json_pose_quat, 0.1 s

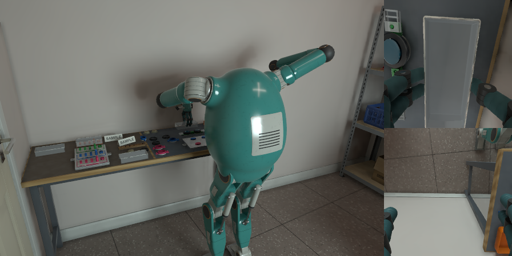R 251 -422 220, 0 -1 -100, 0 100 -1, 126, tips 0 -75 146, 12 74 147, -12 74 147. L 527 58 52, 1 0 -100, 100 -3 1, 52, tips 0 35 145, 12 -34 146, -12 -34 146. Base. Camera -1058 795 722, 83 -41 -38, -44 -90 1
{"right": {"position": [0.251, -0.422, 0.220], "rotation": [0.001, 0.000, 1.000, -0.004], "gripper": 0.126, "thumb": [0.000, -0.075, 0.146], "index": [0.012, 0.074, 0.147], "middle": [-0.012, 0.074, 0.147]}, "left": {"position": [0.527, 0.058, 0.052], "rotation": [0.001, 0.716, 0.698, 0.003], "gripper": 0.052, "thumb": [0.000, 0.035, 0.145], "index": [0.012, -0.034, 0.146], "middle": [-0.012, -0.034, 0.146]}, "base": [0.000, 0.000, 0.000]}

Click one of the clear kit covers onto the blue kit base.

{"right": {"position": [0.251, -0.422, 0.221]}, "left": {"position": [0.522, 0.077, 0.072], "gripper": 0.037, "thumb": [0.000, 0.021, 0.142], "index": [0.012, -0.024, 0.145], "middle": [-0.012, -0.024, 0.145]}}
